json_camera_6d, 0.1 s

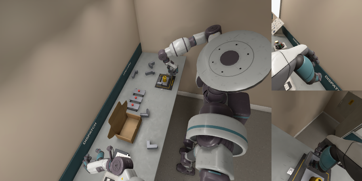R 384 -195 1490, 7 59 80, 93 25 -26, 19, tips 22 38 153, 34 78 154, 9 78 155. L -256 383 840, -41 -13 91, 79 -55 27, 36, tips 21 -30 153, 33 -86 154, 9 -86 154. Base. Camera 1204, -17 -61 -77
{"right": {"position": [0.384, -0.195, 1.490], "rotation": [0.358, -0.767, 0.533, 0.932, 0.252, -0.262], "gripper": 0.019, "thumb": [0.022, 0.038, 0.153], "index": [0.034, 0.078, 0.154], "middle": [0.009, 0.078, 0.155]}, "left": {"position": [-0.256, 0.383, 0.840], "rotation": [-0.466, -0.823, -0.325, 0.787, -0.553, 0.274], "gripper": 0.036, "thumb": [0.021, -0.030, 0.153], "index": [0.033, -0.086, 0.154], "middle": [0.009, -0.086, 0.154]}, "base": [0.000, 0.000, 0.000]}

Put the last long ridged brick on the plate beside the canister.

{"right": {"position": [0.383, -0.195, 1.488], "rotation": [0.357, -0.767, 0.533, 0.932, 0.255, -0.258], "gripper": 0.004, "thumb": [0.025, 0.071, 0.141], "index": [0.031, 0.061, 0.149], "middle": [0.008, 0.060, 0.147]}, "left": {"position": [-0.255, 0.384, 0.839], "rotation": [-0.466, -0.822, -0.326, 0.787, -0.554, 0.273], "gripper": 0.035, "thumb": [0.021, -0.030, 0.153], "index": [0.034, -0.086, 0.154], "middle": [0.009, -0.087, 0.154]}, "base": [0.000, 0.000, 0.000]}
